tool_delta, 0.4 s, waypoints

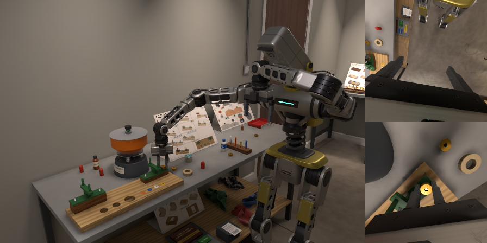R -124 698 1388, 0 100 0, 98 0 18, 27. L 317 380 1211, 0 100 0, 67 0 -75, 110. Base. Camera 773, -1 31 95, 100 3 0

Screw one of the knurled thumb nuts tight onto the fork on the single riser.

R500500500500500592473 L500500500 B500500500
